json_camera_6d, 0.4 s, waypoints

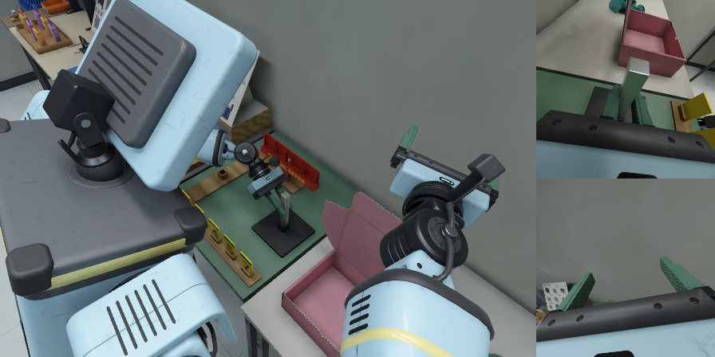R 275 -42 544, 48 -58 65, 86 45 -24, 110. L 53 94 1091, 57 82 -9, -75 47 -46, 19. Base. Camera 974, 1 -69 -73
{"right": {"position": [0.275, -0.042, 0.544], "rotation": [0.155, -0.677, -0.719, 0.861, 0.450, -0.238], "gripper": 0.110}, "left": {"position": [0.053, 0.094, 1.091], "rotation": [0.335, -0.326, -0.884, -0.752, 0.473, -0.459], "gripper": 0.019}, "base": [0.000, 0.000, 0.000]}

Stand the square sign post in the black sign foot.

{"right": {"position": [0.275, -0.042, 0.543], "rotation": [0.159, -0.679, -0.717, 0.860, 0.452, -0.237], "gripper": 0.110}, "left": {"position": [0.053, 0.100, 1.097], "rotation": [0.333, -0.323, -0.886, -0.757, 0.468, -0.455], "gripper": 0.000}, "base": [0.000, 0.000, 0.000]}
